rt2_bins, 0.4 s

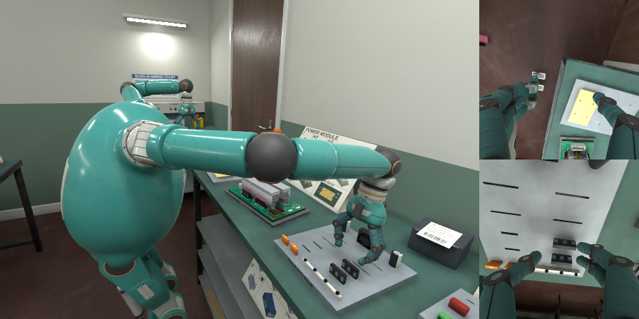R 464 -528 80, -17 2 -99, 16 -99 -4, 54, tips 0 -36 146, 12 35 147, -12 34 147. L 267 403 220, -1 0 -100, 99 15 -1, 105, tips 0 62 145, 12 -61 147, -12 -61 147. Base. Camera -19 -864 482, 41 86 -31, 91 -42 2

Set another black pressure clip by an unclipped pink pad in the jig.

0 129 123 127 128 129 129 146 128 128 128 128 128 128 128 128 128 128 128 128 128 128 128 41 128 128 128 128 128 128 128 128 128 128 128 128
